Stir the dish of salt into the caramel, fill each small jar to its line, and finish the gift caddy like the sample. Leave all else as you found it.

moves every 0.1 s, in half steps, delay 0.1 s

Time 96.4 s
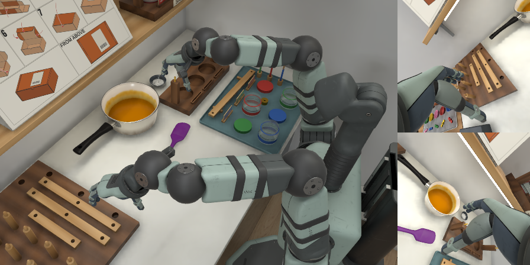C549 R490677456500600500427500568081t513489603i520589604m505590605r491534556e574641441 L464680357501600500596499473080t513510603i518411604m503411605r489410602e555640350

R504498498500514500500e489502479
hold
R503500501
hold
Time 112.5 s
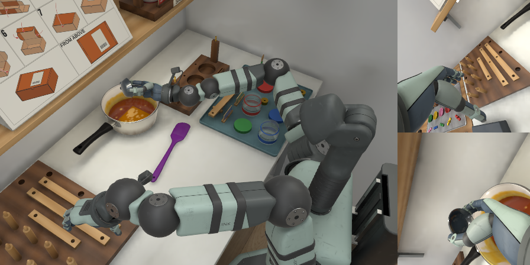C549 R450698469413473459451544575050t512509604i520572605m505571605r491536546e572692486 L454680342501600500596499472080t513510603i518411604m503411605r489410602e545640334

R503494496519484472500
R503492496521484471500e498478492
R501492497522486473500e492476489
R501492497520486474500
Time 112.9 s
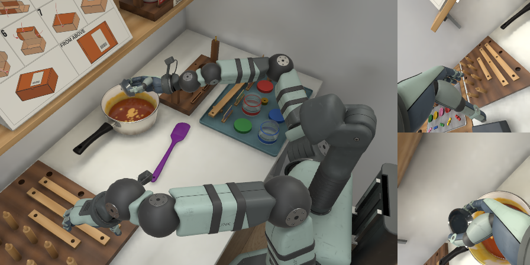C549 R451698469415495448451543576050t512509604i520572605m505571605r491536546e573686485 L454680341501600500596499472080t513510603i518411604m503411605r489410602e545640334

R503492496520484474500
R508486498520486474500
R526468511513498482500
R548450527508510489500
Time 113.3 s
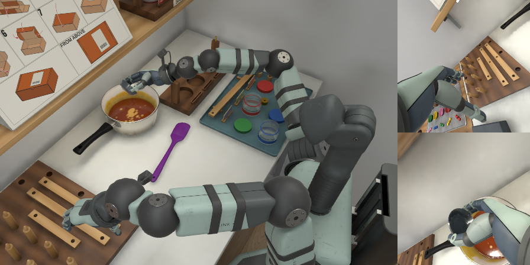C549 R452696469423522440452541577050t512509604i520572605m505571605r491536546e571680481 L454680342501600500596499472080t513510603i518411604m503411605r489410602e545640334

R565450542507514492500
R572460555506512490500
R567492566510504485500
R558522576515496481500
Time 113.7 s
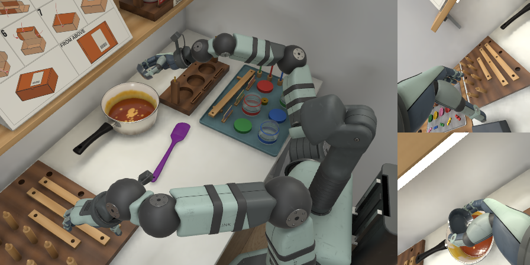C549 R464688478420529448461541582050t512509604i520572605m505571605r491536546e580675481 L454680341501600500596499472080t513510603i518411604m503411605r489410602e545640334

R553538578517492477500
R552540577519490476500
R551540575519490476500
R545540571521488475500
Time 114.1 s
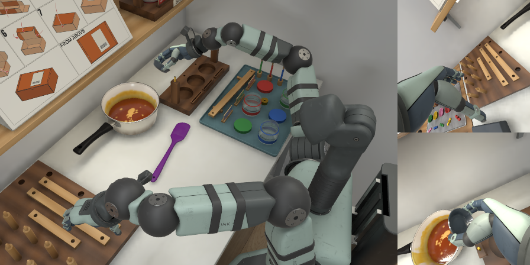C549 R475696495428547449463536585050t512509604i520572605m505571605r491536546e585677482 L454680342501600500596499472080t513510603i518411604m503411605r489410602e545640334

R526536558524486476500
R507534544524486476500
R492532532525486478500
R484530525527484479500
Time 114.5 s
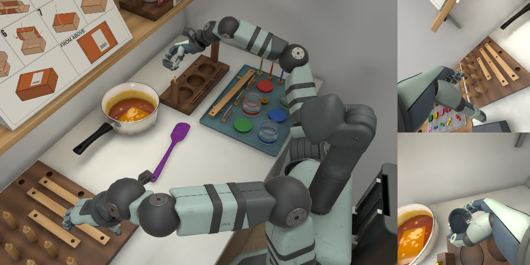C549 R481706510445569453460528587050t512509604i520572605m505571605r491536546e581674481 L454680342501600500596499472080t513510603i518411604m503411605r489410602e545640334

R477530521528484481500
R475528518526484481500
R474528516525484480500
R473528514528484481500
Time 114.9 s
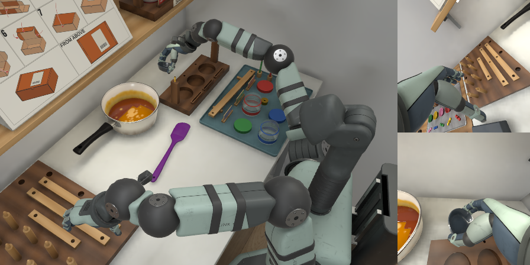C549 R477713515462584462453517586050t512509604i520572605m505571605r491536546e569671476 L454680342501600500596499472080t513510603i518411604m503411605r489410602e545640334

R472528515528484481500
R474530516528484481500
R474530516525484480500
R476534515524484481500
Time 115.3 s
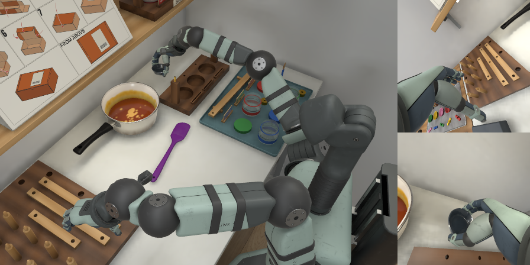C549 R472719519477594475445509583050t512509604i520572605m505571605r491536546e555673470 L454680341501600500596499472080t513510603i518411604m503411605r489410602e545640334

R480544509519488485500
R488550504514492493500
R498544501508496498500
R504532500
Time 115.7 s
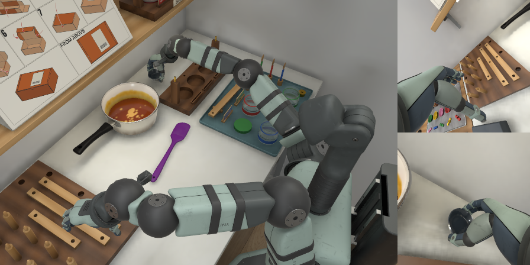C549 R467730522490599488438503578050t512509604i520572605m505571605r491536546e546679467 L454680342501600500596499472080t513510603i518411604m503411605r489410602e545640334

R504516498
hold
hold
hold
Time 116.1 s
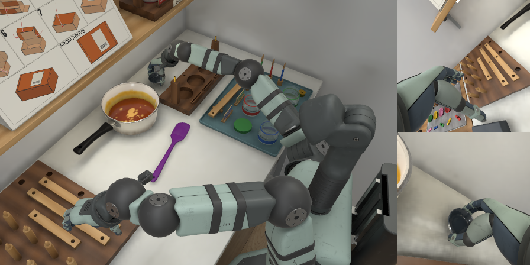C549 R467734522490599488438503578050t512509604i520572605m505571605r491536546e547680468 L454680342501600500596499472080t513510603i518411604m503411605r489410602e545640334

hold
hold
hold
hold
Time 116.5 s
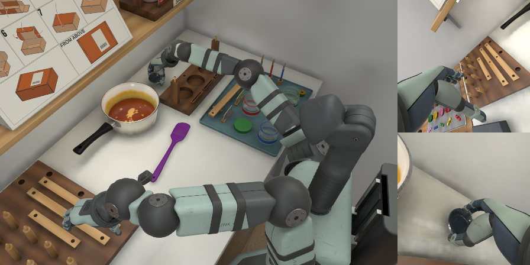C549 R467734522490599488438503578050t512509604i520572605m505571605r491536546e547680468 L454680342501600500596499472080t513510603i518411604m503411605r489410602e545640334

hold
hold
hold
R504500498
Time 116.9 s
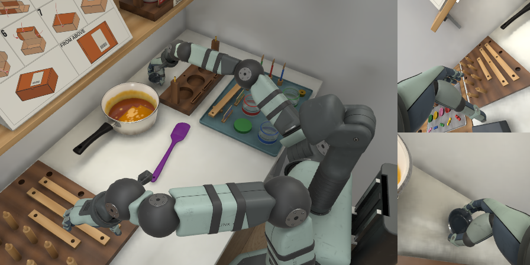C549 R467734522490599488438503578050t512509604i520572605m505571605r491536546e547680468 L454680342501600500596499472080t513510603i518411604m503411605r489410602e545640334

R504504498
R503506496
R503508496
R503510496
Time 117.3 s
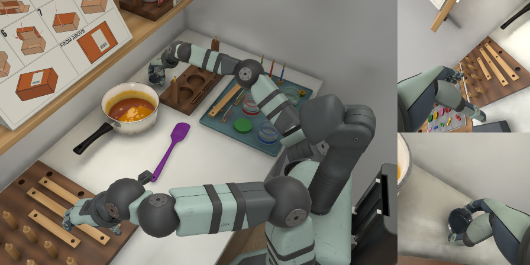C549 R468735522490599488438503578050t512509604i520572605m505571605r491536546e547680468 L454680342501600500596499472080t513510603i518411604m503411605r489410602e545640334

R504510498
R504508498
R503508496
R503498496
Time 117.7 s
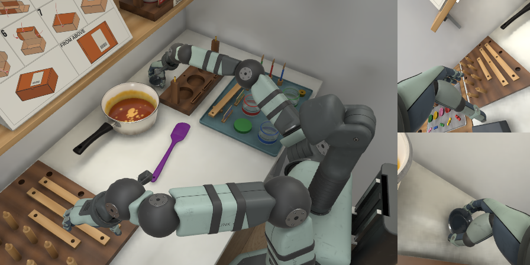C549 R468737522489599488438503578050t512509604i520572605m505571605r491536546e547681469 L454680342501600500596499472080t513510603i518411604m503411605r489410602e545640334

R501496497
hold
hold
hold
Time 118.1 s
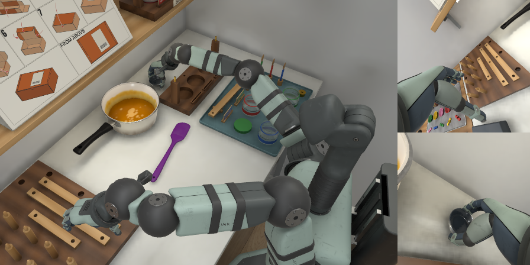C549 R468737522490599488438503578048t512511604i520572605m505570605r491536546e547681469 L454680342501600500596499472080t513510603i518411604m503411605r489410602e545640334

hold
hold
Ri499491500m500490499
R503498496t501508500i500496500m500495500
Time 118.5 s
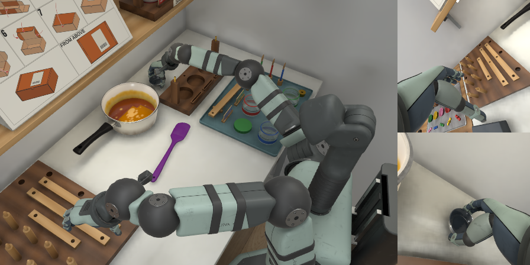C549 R468737522490599488438503578048t512510604i520572605m505570605r491536546e547681469 L454680342501600500596499472080t513510603i518411604m503411605r489410602e545640334

Rt500499500i500500501m500499500
Ri500501500m500501500
hold
Rt500501500i500501500m500501500
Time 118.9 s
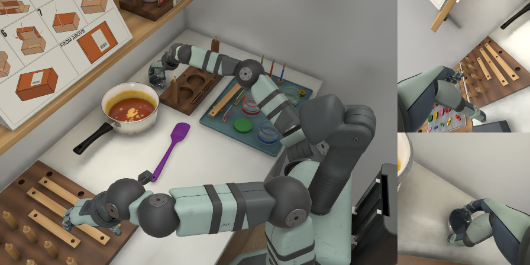C549 R468737522490599488438503578052t512508604i520574606m505571605r491536546e547681469 L454680342501600500596499472080t513510603i518411604m503411605r489410602e545640334

Rt500499500i500501500m500502500
Rt500495500i500505500m500506500r500500501
Rt500489500i499509499m500511499r500499504
Rt500487500i499511499m500515499r500497505
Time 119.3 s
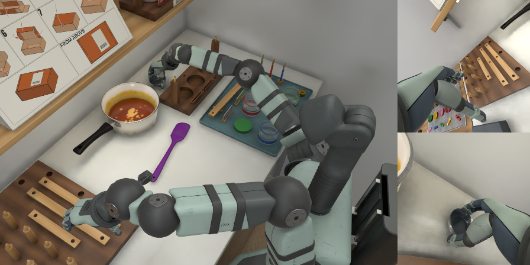C549 R468737522490599488438503578055t512506604i520576605m505573605r491536547e547681469 L454680342501600500596499472080t513510603i518411604m503411605r489410602e545640334

Rt500491500i500507500m500512499r500498506
Rt501496500i500501500m500503500r500499505
Rm500498501
Ri500498500r500500502
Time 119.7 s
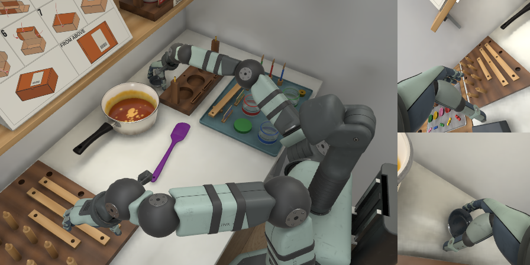C549 R468737522490599488438503578079t512494604i520585605m505587604r491534554e547681469 L454680342501600500596499472080t513510603i518411604m503411605r489410602e545640334

Rm500497500
Rm500498500
Rt500501500
hold
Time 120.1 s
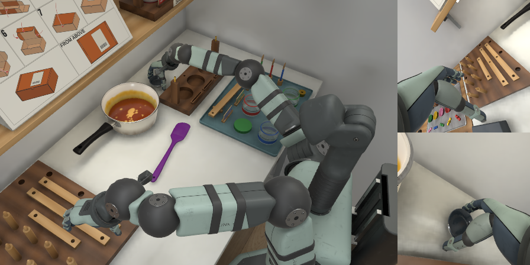C549 R468737522490599488438503578077t513494604i520584605m505584605r491534555e547681469 L454680342501600500596499472080t513510603i518411604m503411605r489410602e545640334

hold
hold
hold
hold
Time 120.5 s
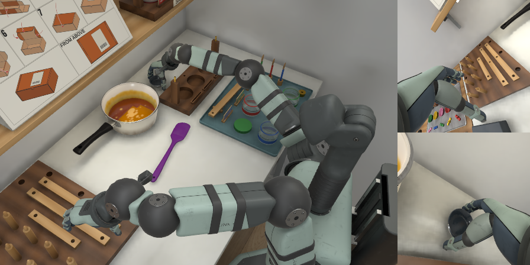C549 R468737522490599488438503578076t513495604i520584605m505584605r491534555e547681469 L454680342501600500596499472080t513510603i518411604m503411605r489410602e545640334

hold
R501472497
R501444497
R501430497
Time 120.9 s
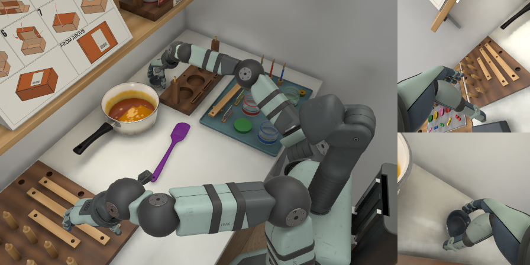C549 R468736522490599488438503578076t513495604i520584605m505584605r491534555e547680469 L454680342501600500596499472080t513510603i518411604m503411605r489410602e545640334

R502436495
R503460496
hold
hold
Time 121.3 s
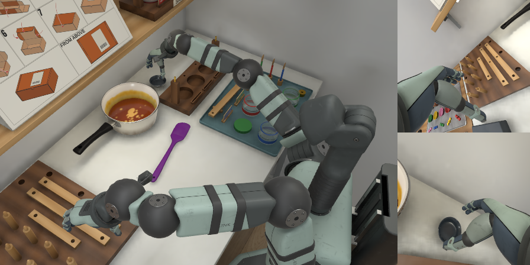C549 R468723522490599488438503578076t513495604i520584605m505583605r491534555e545677465 L454680341501600500596499472080t513510603i518411604m503411605r489410602e545640334

hold
hold
hold
hold
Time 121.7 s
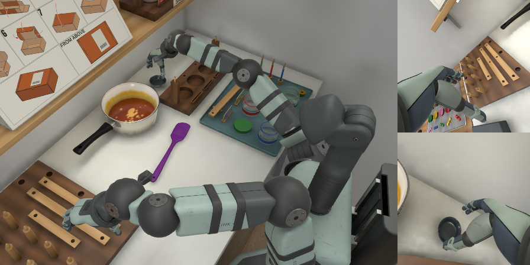C549 R468724522490599488438503578076t513495604i520584605m505583605r491534555e545677465 L454680342501600500596499472080t513510603i518411604m503411605r489410602e545640334

hold
Rt500499500i499501500m500492500
Rt499497500i496503500m499476493
Rt500495499i494504499m499460475
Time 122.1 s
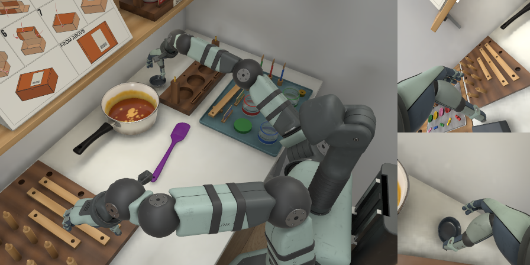C549 R468724522490599488438503578075t513495604i520584605m505582605r491534555e545677465 L454680342501600500596499472080t513510603i518411604m503411605r489410602e545640334

Rt500495499i494504499m500463464
Rm500478468
Rm500493484
Rm501498491
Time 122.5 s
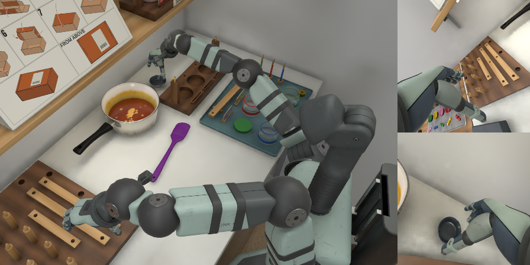C549 R468724522490599488438503578061t513489603i513589604m505538569r491534555e545677465 L454680342501600500596499472080t513510603i518411604m503411605r489410602e545640334

hold
hold
hold
R506488472t500502501i500494502
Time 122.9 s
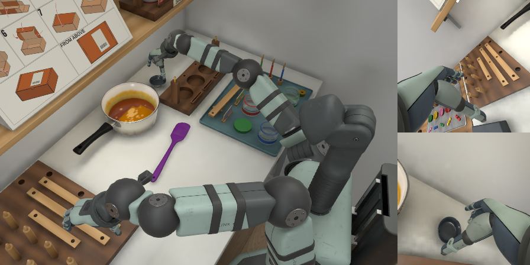C549 R468724522490599488438503578061t513489603i513589604m505537563r491534555e545677465 L454680342501600500596499472080t513510603i518411604m503411605r489410602e545640334

R509476445t500505501i500490499
R513464418500500500500t500508501i500488495
R517460405t500510498i500489490
R516458397t500510494i500491488
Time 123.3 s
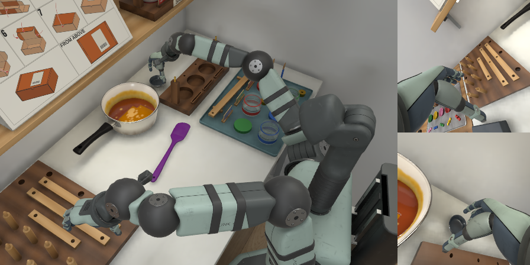C549 R469719510490599488438503578050t513494604i513577602m505537563r491534555e551669464 L454680342501600500596499472080t513510603i518411604m503411605r489410602e545640334

R516460397i500491492
R516460399i501490496
R516462399499498498500t501499493i501490499
R516478397501492497500t500501488i501495499
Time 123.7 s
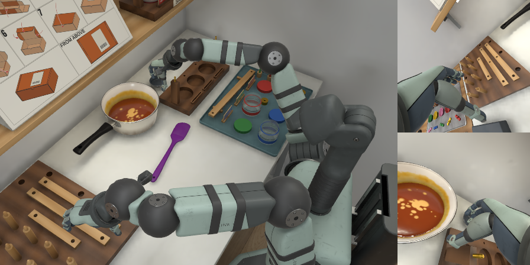C549 R473710488490599488438503578033t513505602i513565592m505537563r491534555e560658460 L454680341501600500596499472080t513510603i518411604m503411605r489410602e545640334

R516496394505484497500t500506490i501496499
R516516394507476496500t500509493i500498500e517488493
R516530397507468496500t500510496
R514538402506466494500t501509499i499500500
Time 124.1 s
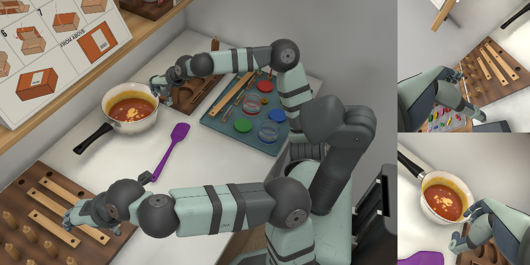C549 R476711466493599491428501569024t513512591i514559591m505537563r491534555e565653456 L454680341501600500596499472080t513510603i518411604m503411605r489410602e545640334

R516540401509466495500t500501499i501497499m500500499
R515540399509466495500t500497500i500499500
R516538401507466496500t500501500
R514534416507470496500t500502500i500501500
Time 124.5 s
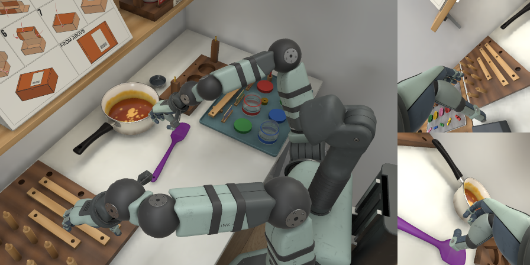C549 R479720445498600497413500549020t513515590i514558591m505537562r491534555e565651454 L454680341501600500596499472080t513510603i518411604m503411605r489410602e545640334

R509524436505478497500t500504500i500501500
R506514465t500501500i500499500
R502504487500496500500t500504499i500495498m500500499r500500499
Rt501502500i500501500m500500501r500500501
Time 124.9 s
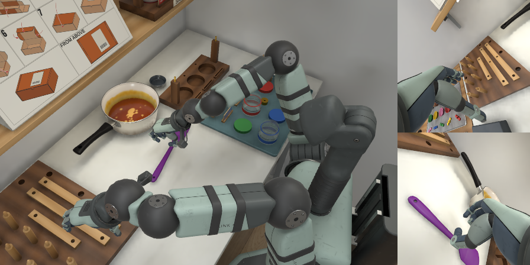C549 R481725434500600500407500537017t513518590i514558591m505537562r491534555e563650450 L454680341501600500596499472080t513510603i518411604m503411605r489410602e545640334

R503498501i500502500m500500501
hold
hold
hold
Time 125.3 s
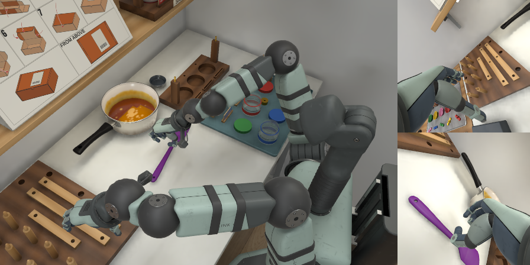C549 R481725434500600500407500536015t514520590i514559591m505537563r491534556e563650451 L454680341501600500596499472080t513510603i518411604m503411605r489410602e545640334

R506540503
R511578508
R508582507
R504562503500500500500e468526512
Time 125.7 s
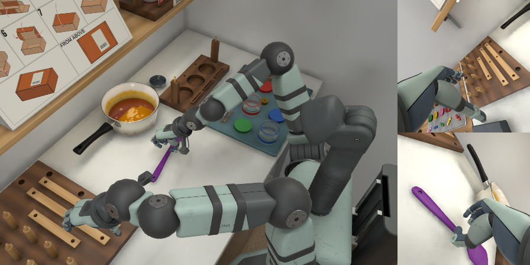C549 R482735435500600500407500536015t514520590i514559591m505537563r491534556e560653452 L454680341501600500596499472080t513510603i518411604m503411605r489410602e545640334

R504534498e479518507
hold
hold
hold
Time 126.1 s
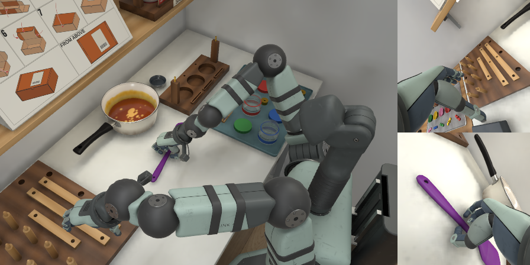C549 R483742435500600500407500537015t514520590i514559591m505537563r491534556e556656454 L454680341501600500596499472080t513510603i518411604m503411605r489410602e545640334

hold
hold
R500500500
R498500501
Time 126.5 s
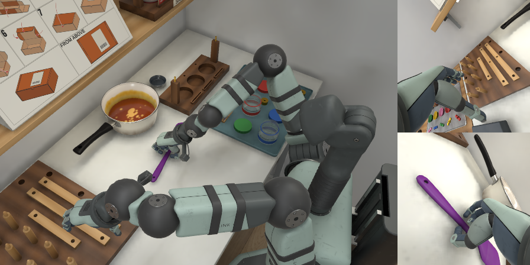C549 R483742435500600500407500536015t514520590i514559591m505537563r491534556e556656454 L454680341501600500596499472080t513510603i518411604m503411605r489410602e545640334

hold
hold
hold
hold
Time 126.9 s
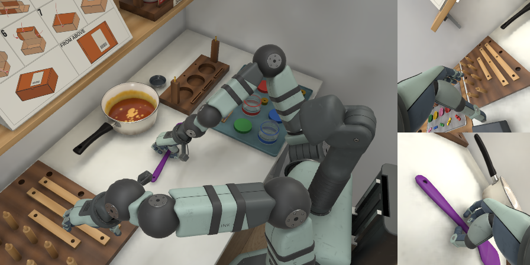C549 R482742435500600500407500536015t514520590i514559591m505537563r491534556e556656454 L454680341501600500596499472080t513510603i518411604m503411605r489410602e545640334

hold
R502500499
R502502499
hold
